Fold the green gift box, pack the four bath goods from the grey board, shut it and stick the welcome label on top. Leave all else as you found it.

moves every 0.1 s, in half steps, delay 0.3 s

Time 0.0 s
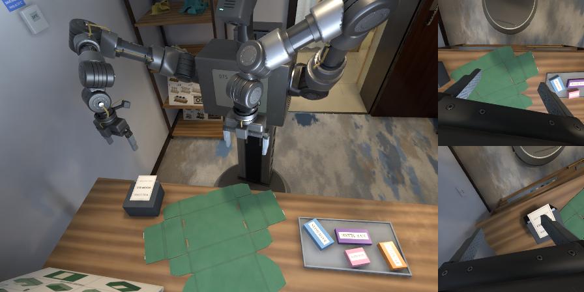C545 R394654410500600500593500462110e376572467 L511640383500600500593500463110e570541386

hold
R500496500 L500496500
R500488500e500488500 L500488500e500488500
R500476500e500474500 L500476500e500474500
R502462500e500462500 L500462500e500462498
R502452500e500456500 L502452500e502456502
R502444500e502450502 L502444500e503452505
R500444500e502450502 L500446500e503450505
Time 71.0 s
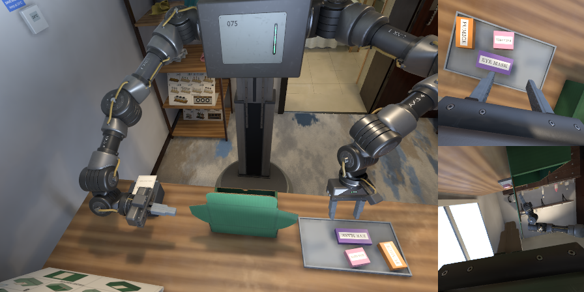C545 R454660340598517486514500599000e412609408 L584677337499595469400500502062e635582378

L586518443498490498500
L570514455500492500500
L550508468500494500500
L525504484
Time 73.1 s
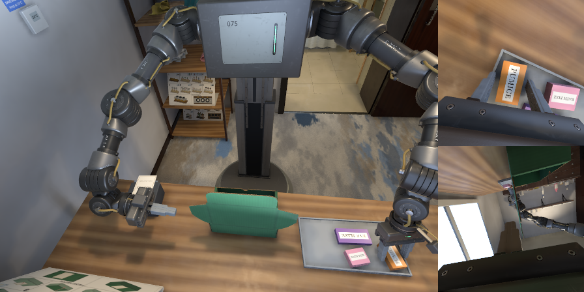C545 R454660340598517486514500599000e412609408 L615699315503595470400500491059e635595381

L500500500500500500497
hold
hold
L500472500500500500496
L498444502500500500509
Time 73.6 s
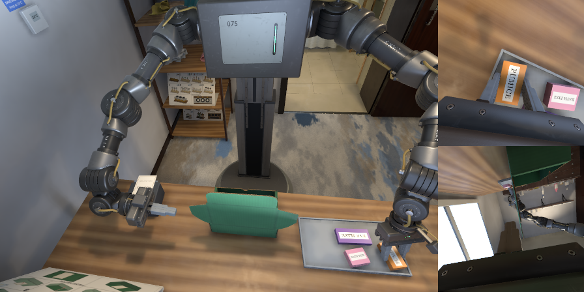C545 R454660340598517486514500599000e412609408 L615699315503595470400500491041e635595381

L489422508498502500490
L472422520e523448506
L445438538500506500509e514454502
L423458552502508500500
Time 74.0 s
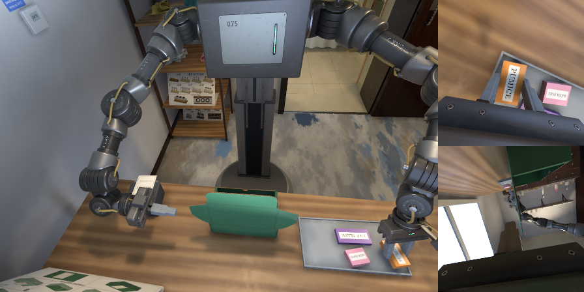C545 R454660340598517486514500599000e412609408 L615693315503595469400500491041e637592381

L425478551502508500500
L457488528
L486498510
hold
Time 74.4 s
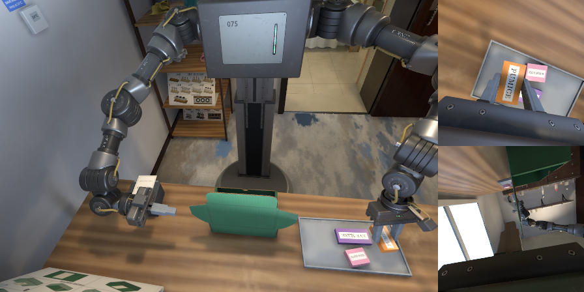C545 R454660340598517486514500599000e412610408 L604681324502595469400500495040e640584382

L500500500500500500497
L484496512500502500508
L461490528500504500500
L434484546500508500500
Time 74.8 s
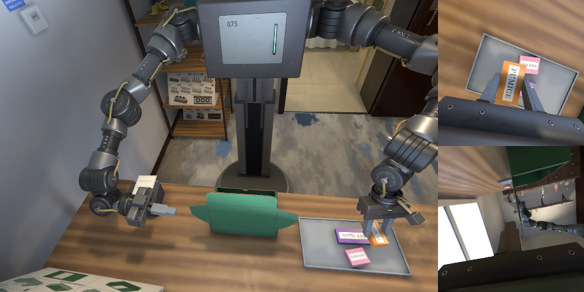C545 R454660340598517486514500599000e412609408 L600681326501595469400500497041e640583381

L416480557500510500500
L403480563500512500500
L397482562500510500500e444492469
L394486556502510500500e427492464
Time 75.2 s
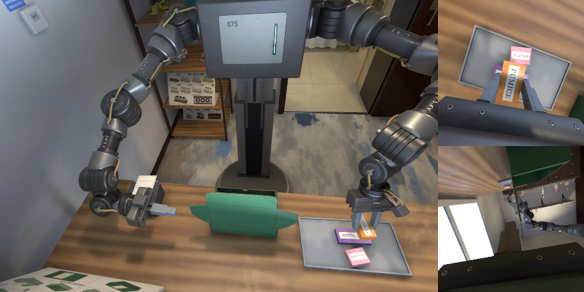C545 R454660340598517486514500599000e412609408 L592679332500595469400500500040e639583381

L391490549502508500500e415496462
L390496543500506500500e407502463
L388498541500506500500
L389502537500506500500
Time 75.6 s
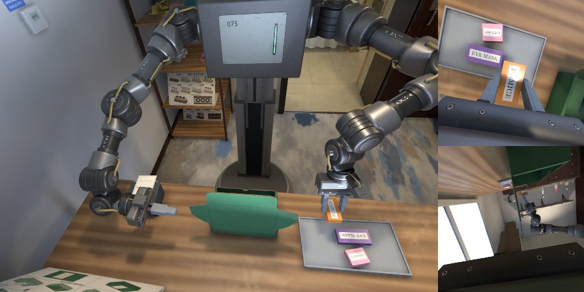C545 R454660340598517486514500599000e412609408 L574676343498595469400500506040e628581375

L387502534500506500500
L384502528
L381502521500504500500
L388512514e389512498
